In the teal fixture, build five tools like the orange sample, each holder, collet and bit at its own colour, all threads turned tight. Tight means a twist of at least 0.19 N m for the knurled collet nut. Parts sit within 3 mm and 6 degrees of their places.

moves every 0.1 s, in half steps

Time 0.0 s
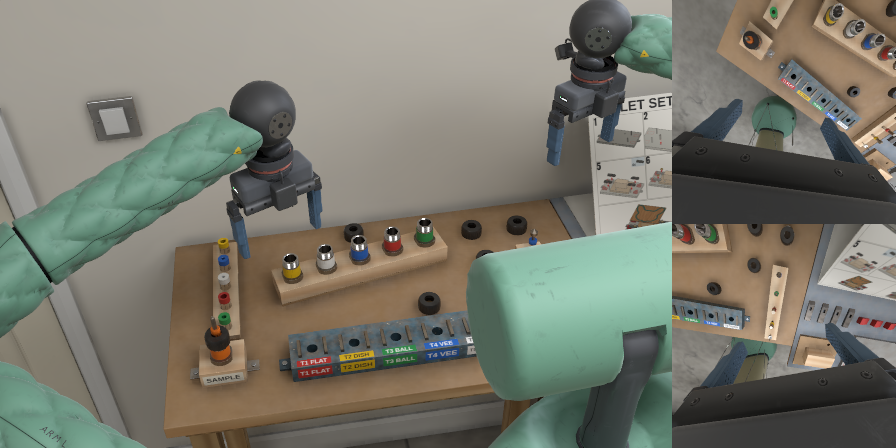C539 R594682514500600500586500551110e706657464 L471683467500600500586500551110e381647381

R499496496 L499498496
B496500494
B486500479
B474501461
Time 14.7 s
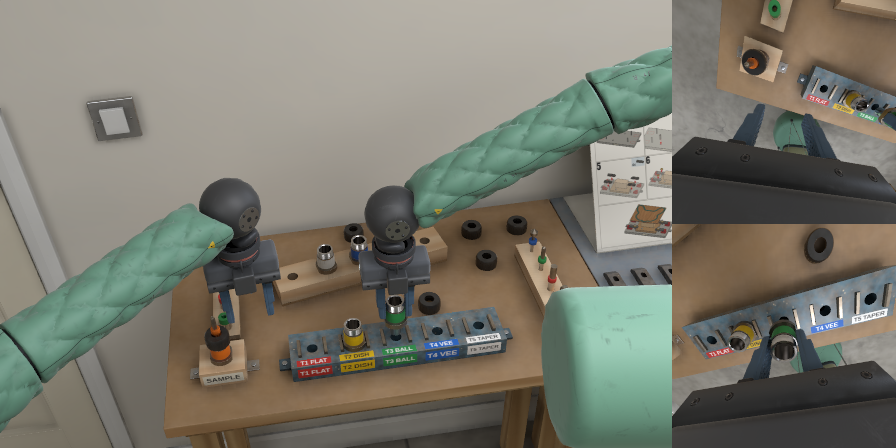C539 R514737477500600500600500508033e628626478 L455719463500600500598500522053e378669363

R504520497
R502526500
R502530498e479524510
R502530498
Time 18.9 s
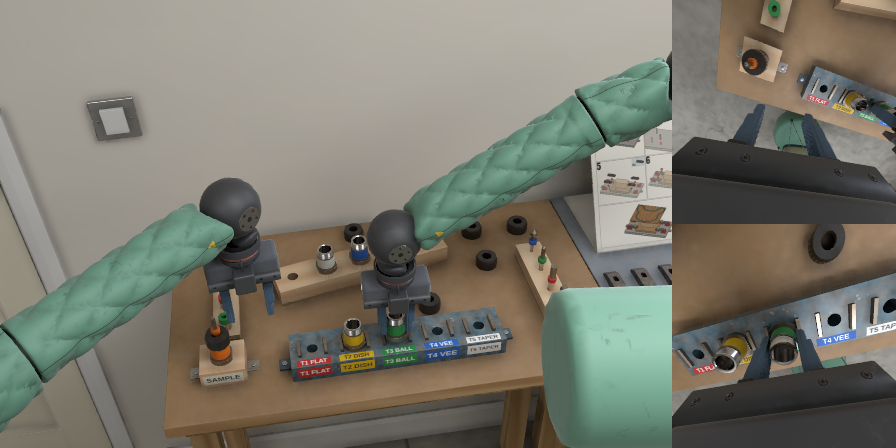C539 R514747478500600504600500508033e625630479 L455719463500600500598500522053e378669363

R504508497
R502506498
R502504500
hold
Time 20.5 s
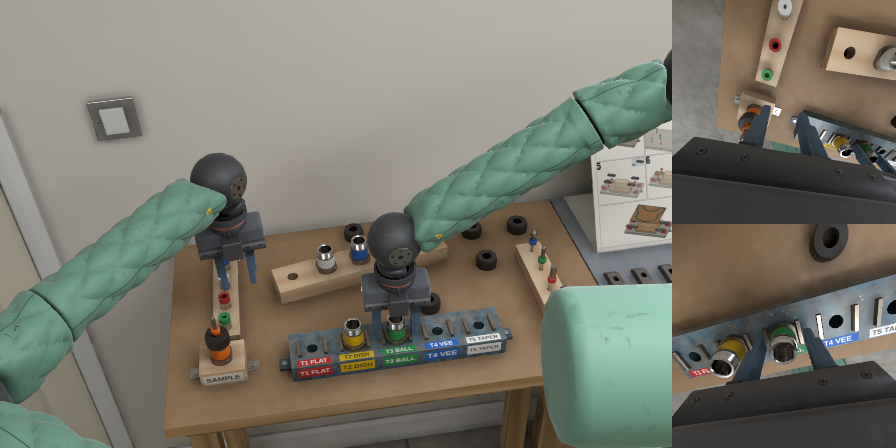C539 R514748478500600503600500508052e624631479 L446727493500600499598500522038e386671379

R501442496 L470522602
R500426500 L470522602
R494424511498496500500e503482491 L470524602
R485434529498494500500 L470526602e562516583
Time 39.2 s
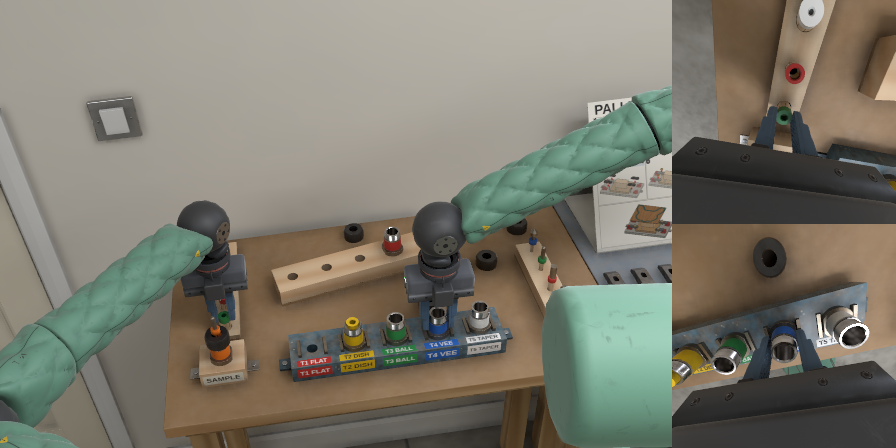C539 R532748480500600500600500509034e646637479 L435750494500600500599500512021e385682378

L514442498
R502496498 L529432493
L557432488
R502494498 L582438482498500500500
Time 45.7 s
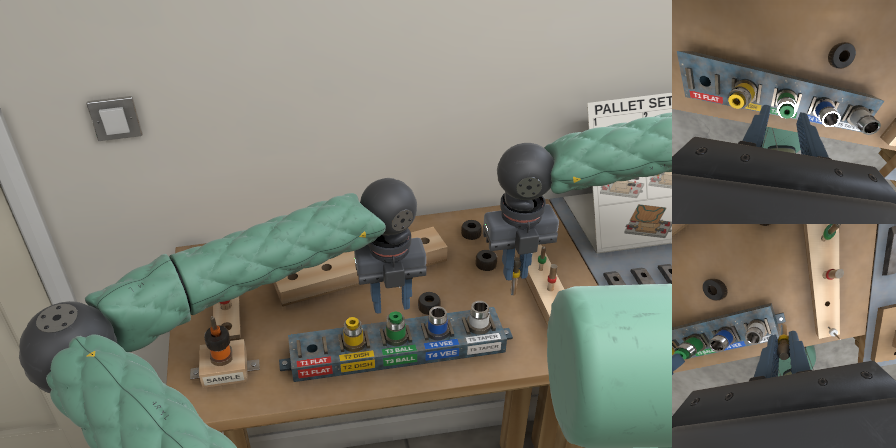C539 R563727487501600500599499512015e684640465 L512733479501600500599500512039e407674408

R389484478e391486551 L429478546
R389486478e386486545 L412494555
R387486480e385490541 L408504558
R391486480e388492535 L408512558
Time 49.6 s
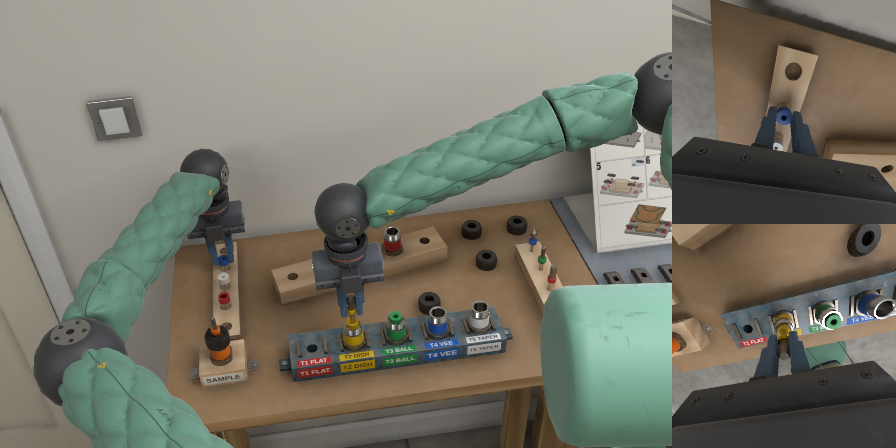C539 R495734476501600500599499512015e615639482 L430752535500600500599500512021e409684409

R504516497
R504510497498500502500
hold
hold
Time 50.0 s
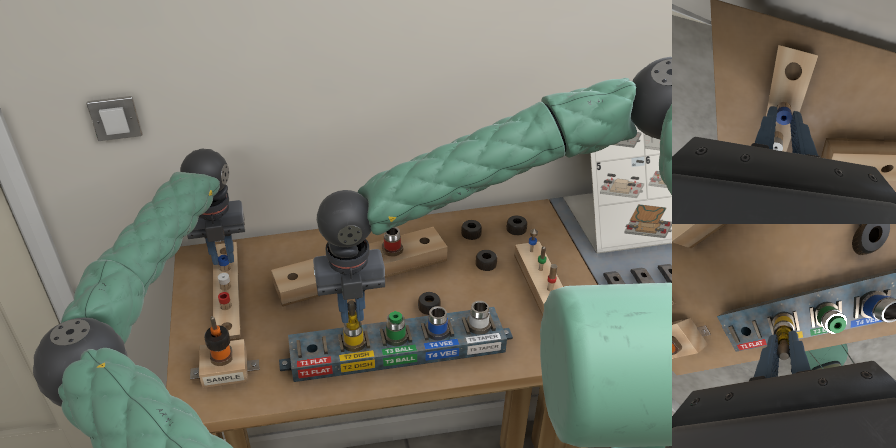C539 R495737476500600500599500512015e616641483 L430752535500600500599500512021e409684409

R502500498
hold
R502498500
hold
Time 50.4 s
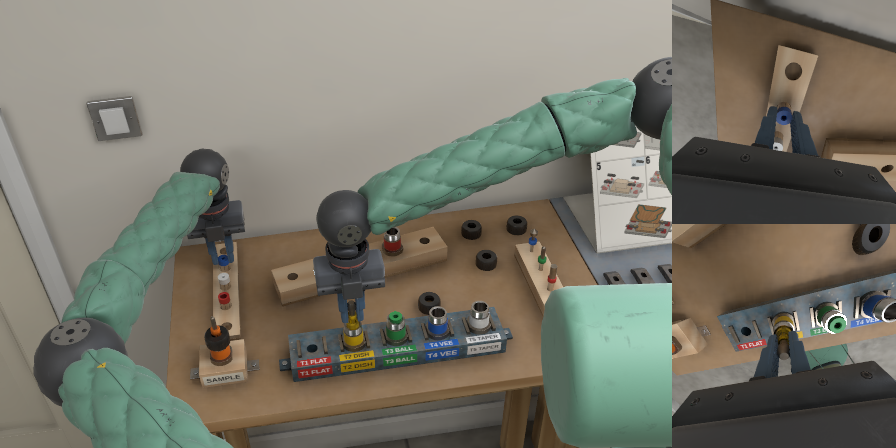C539 R495737476500600500599500512015e615641483 L430752535500600500599500512021e409684410

hold
hold
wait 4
R504496497500500500518
R504498497
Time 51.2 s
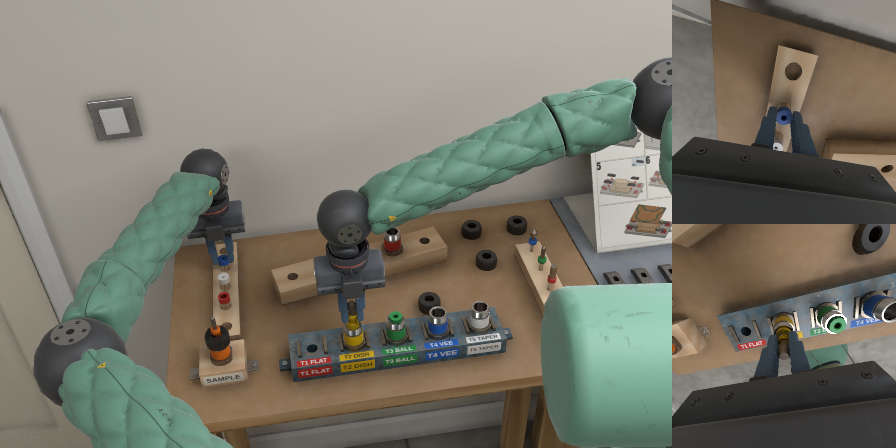C539 R495737476500600500599500512015e616642483 L430752535500600500599500512021e409684410

hold
hold
R502498498 L504492497
L504480497
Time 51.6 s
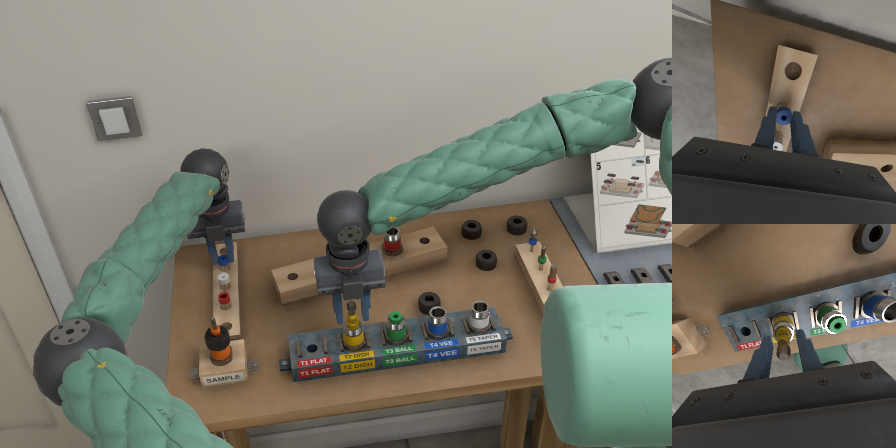C539 R495737476500600500599500512033e616642483 L430752535500600500599500512021e409683409

R502496498 L504466497
R502484500 L513446494
R502468500 L526432486
R504444497 L554430471
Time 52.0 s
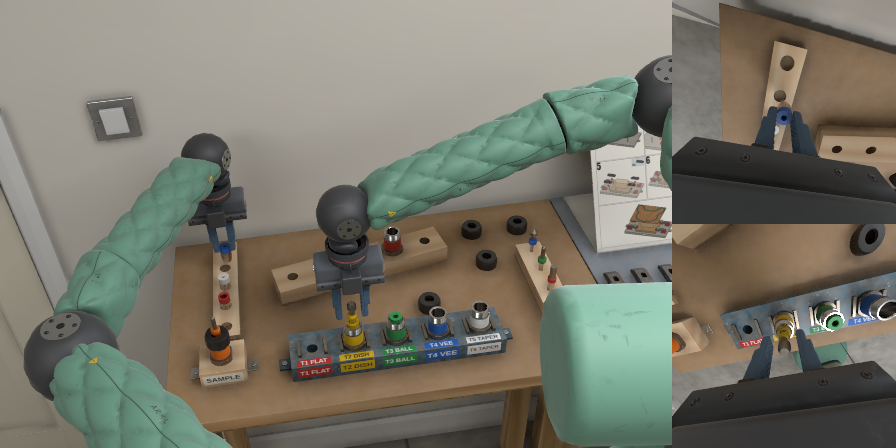C539 R495733476500600500599500512033e616640482 L433741533500600500599500512021e408679408

R506426497 L576438459
R515426504e511474492 L593452450
R528438512 L597460447
R555456525 L601470447
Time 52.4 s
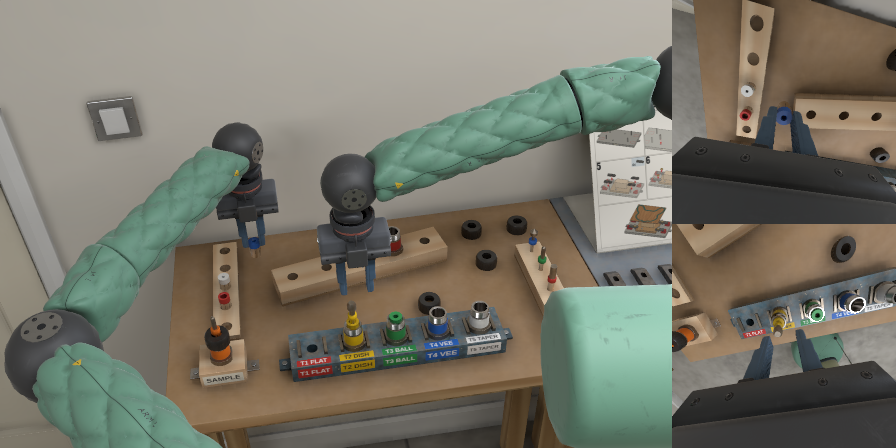C539 R499720477500600500599500512033e621633480 L451732523500600501599500512021e405675405

R579472536 L601476449
R599488544e587514498 L605482446
R603498548e586514494 L606484444
R601506546 L604486444
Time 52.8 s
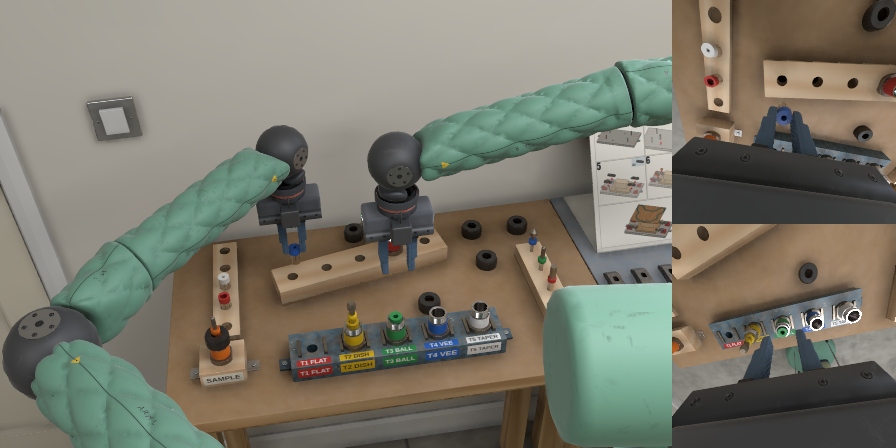C539 R518718487499600500599501512033e639633479 L472729513499600500599500512021e404673405

R601510544 L604488444
R601514544e582530490 L602488444e522500523
R601516544e577522485 L602488444e524498524
R599514544 L600490445
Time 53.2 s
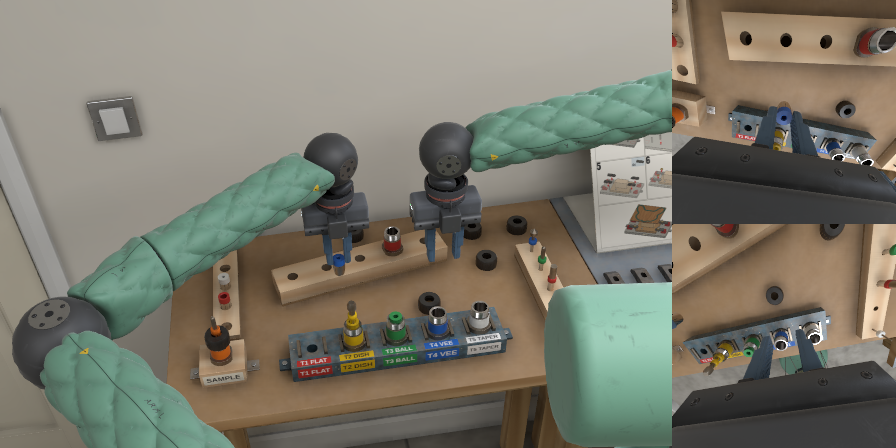C539 R539721496499600500599501512033e658637475 L493727501500600500599500512021e407672407

R599516546 L602492444
R599516544 L602492444
R599518546502500498500e567526479 L602494444
R596516543e559524478 L598496445
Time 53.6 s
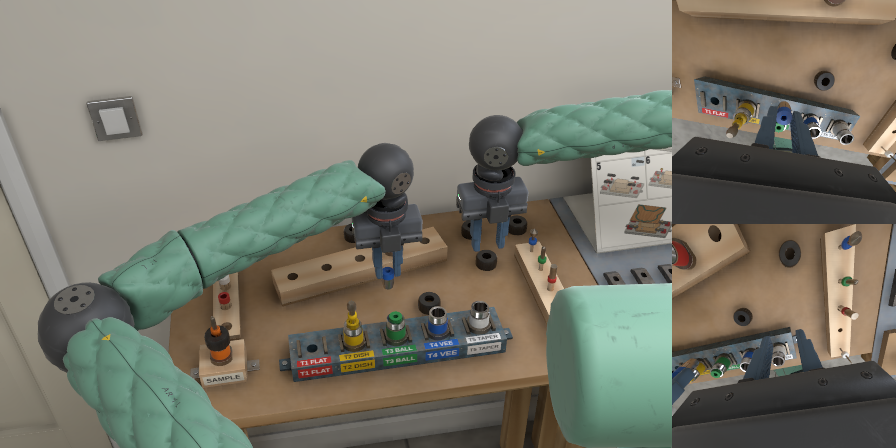C539 R559725506500600500599500512033e676642470 L514727491499600500599501512021e413672413

R594518543e555528479 L594498446
R594522543e553534479 L585504451
R592524541e551528477 L574510457
R579528536e541526481 L548514472
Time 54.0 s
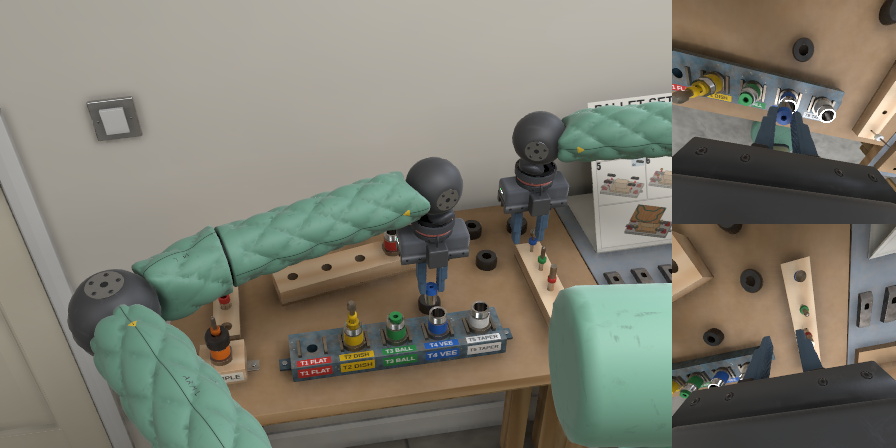C539 R579731515500600500599500512033e690647463 L531728481499600500599501512021e420672419

R563528528e525526490 L526514484
R539522518e510522498 L507508491
R520518509e499516504
R506510501
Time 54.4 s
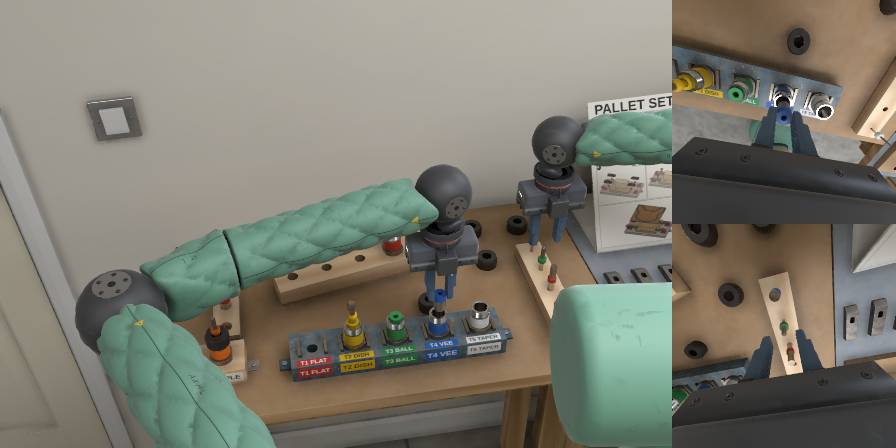C539 R586736519500600500599500512033e695651461 L533730480500600500599500512021e422674420

hold
R499496496
L500496498
hold
hold
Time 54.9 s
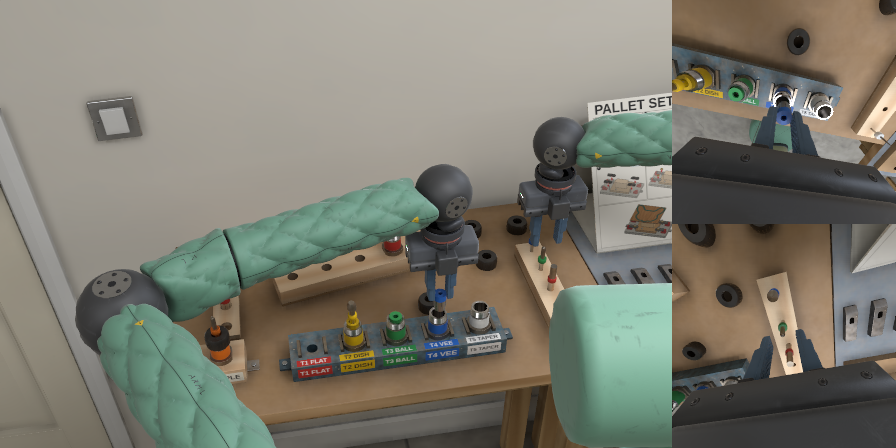C539 R587736519500600500599500512033e695651460 L533730480500600500599500512021e422674421

R495496497 L497496496
R493494497 L493498497
hold
hold
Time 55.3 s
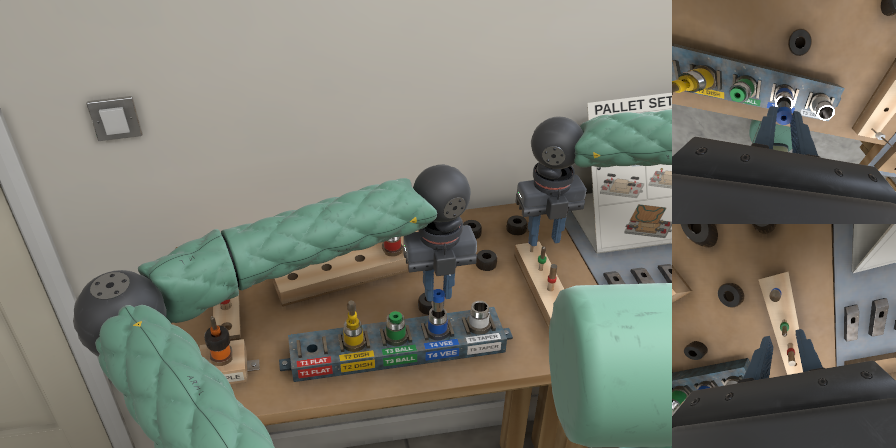C539 R586736519500600500599500512033e695651461 L532730480500600500599500512021e421674420

hold
R501504496 L501502496
R501514496 L501508496
R501526496 L499518496502500500500
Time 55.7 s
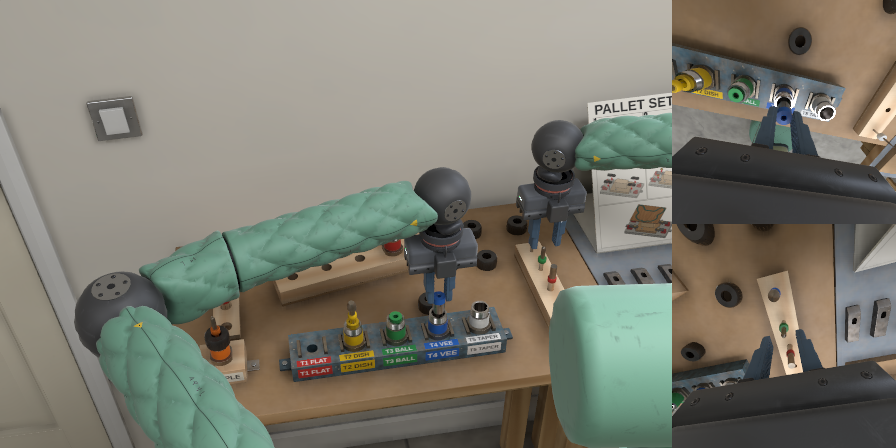C539 R586738519500600500599500512033e695652461 L533732480500600500599500512021e421674420

R499534496 L498524498
R497540496 L498530498
R497540496 L500528498
R500530498e486516512 L500522498
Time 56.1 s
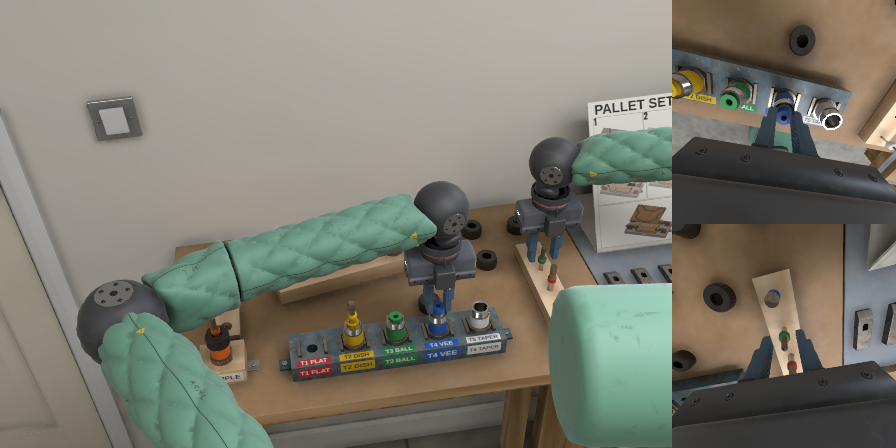C539 R586747518500600500599500512033e694655462 L532738480500600500599500512021e421678420

R500518498500500502500e486506511 L500512498
R499508496e486508511 L499504496
hold
hold
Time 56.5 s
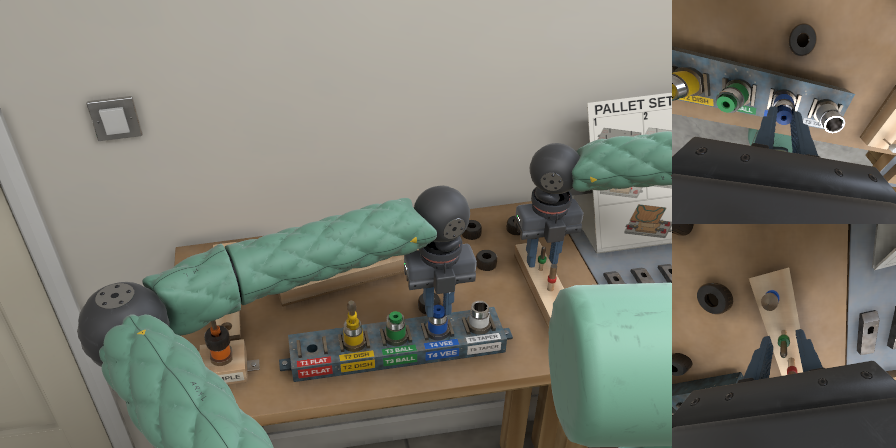C539 R586749518500600500599500512033e694656462 L532740480500600501599500512021e421679420

R498496498500500500467
hold
R500496498
hold
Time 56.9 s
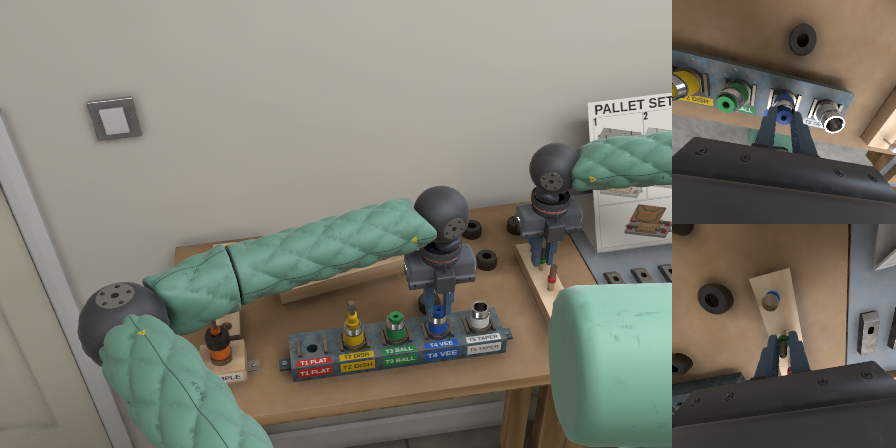C539 R586749518500600500599501512014e694656462 L532740480500600501599500512021e421679420

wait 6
L500496498500500500518
R500492498
R500482498
R500466498
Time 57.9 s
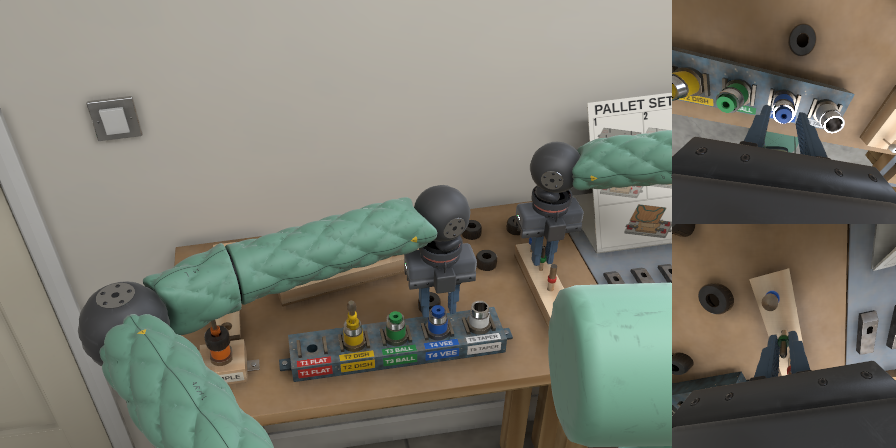C539 R586748519499600500599501512014e694655462 L533740480500600500599500512039e421679420

R497446496
R493430493 L497494496
R475426484e481472507 L497482496
R455432471e466468516 L496470499
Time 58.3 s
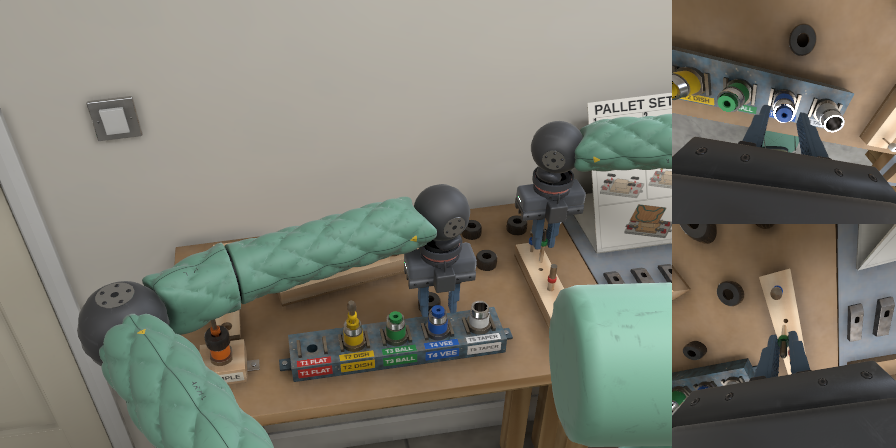C539 R585736517499600500599501512014e695651461 L532739480500600500599500512039e421678420

R430442459e448472527 L485458505
R415456451e439476533 L465456512
R408468446e429478536 L435464523
R403476443 L409474536
